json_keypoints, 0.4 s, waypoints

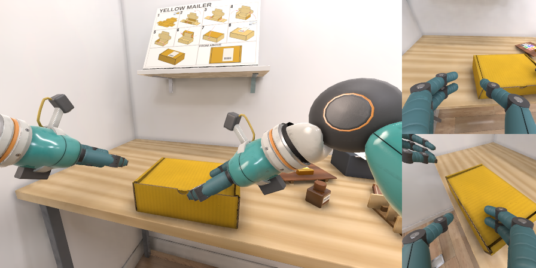R 473 71 895, 35 68 -64, 89 -46 0, 56, tips 0 -37 145, 12 36 146, -12 36 146. L 463 276 931, 86 -11 -50, -12 -99 -1, 39, tips 0 29 145, 12 -28 147, -12 -27 146. Base. Head 13 15. Camera 198 21 1068, 94 22 -25, 22 -97 0
{"right": {"points": [430.9, -11.1, 971.4, 439.8, 88.4, 895.0, 506.8, 53.6, 894.8], "thumb": [0.0, -36.9, 145.3], "index": [11.5, 35.6, 146.4], "middle": [-11.5, 36.0, 146.0]}, "left": {"points": [360.4, 288.3, 991.2, 459.6, 246.2, 930.7, 467.1, 305.1, 931.0], "thumb": [0.0, 28.7, 145.4], "index": [11.5, -28.1, 146.8], "middle": [-11.5, -27.5, 146.3]}, "base": [0.0, 0.0, 0.000], "head": [0.226, 0.255]}

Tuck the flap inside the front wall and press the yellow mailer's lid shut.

{"right": {"points": [432.2, -11.0, 1010.3, 440.0, 87.7, 933.0, 506.6, 54.3, 932.8], "thumb": [0.0, -37.5, 145.3], "index": [11.5, 36.4, 146.4], "middle": [-11.5, 33.2, 146.3]}, "left": {"points": [360.7, 287.2, 989.8, 460.4, 245.3, 929.9, 467.8, 304.4, 930.4], "thumb": [0.0, 28.7, 145.3], "index": [11.5, -28.7, 146.7], "middle": [-11.5, -27.6, 146.2]}, "base": [0.6, 0.1, 0.000], "head": [0.227, 0.257]}
